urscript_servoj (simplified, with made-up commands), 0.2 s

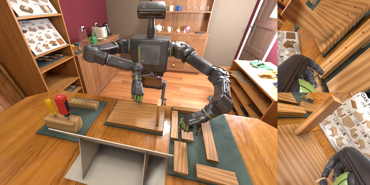R joints 97 20 -112 128 38 -79 93, 400 -5 864, 17 -11 -98, 90 41 11, 0, tips 17 36 106, 19 54 107, 7 44 67, -10 41 60, -22 41 54. L joints 63 51 -58 70 105 -77 -83, 542 301 839, 16 0 -99, 0 100 0, 46, tips 15 -5 125, 15 -88 125, 6 -44 74, -10 -40 66, -22 -40 59. Torso joints 357. Base. Camera 1055 164 1397, -81 -20 -56, -24 97 0
right: servoj([1.7001, 0.3462, -1.9518, 2.2381, 0.6683, -1.3867, 1.6280])
right: rq_move(255)
right: set_thumb([0.017, 0.036, 0.106])
right: set_index([0.019, 0.054, 0.107])
right: set_middle([0.007, 0.044, 0.067])
right: set_ring([-0.010, 0.041, 0.060])
right: set_little([-0.022, 0.041, 0.054])
left: servoj([1.0961, 0.8905, -1.0201, 1.2215, 1.8385, -1.3416, -1.4403])
left: rq_move(133)
left: set_thumb([0.015, -0.005, 0.125])
left: set_index([0.015, -0.088, 0.125])
left: set_middle([0.006, -0.044, 0.074])
left: set_ring([-0.010, -0.040, 0.066])
left: set_little([-0.022, -0.040, 0.059])
set_torso([0.357])
set_base([0.000, 0.000, 0.0000])

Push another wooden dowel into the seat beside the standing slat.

right: servoj([1.6917, 0.2425, -1.9366, 2.1458, 0.6662, -1.2829, 1.5446])
right: set_thumb([0.018, 0.039, 0.105])
right: set_index([0.019, 0.052, 0.106])
right: set_middle([0.007, 0.045, 0.067])
right: set_little([-0.021, 0.040, 0.054])
left: servoj([1.0932, 0.8897, -1.0203, 1.2199, 1.8385, -1.3387, -1.4432])
left: set_index([0.015, -0.088, 0.126])
left: set_little([-0.021, -0.039, 0.059])
set_torso([0.359])
set_base([0.000, 0.000, -0.0001])
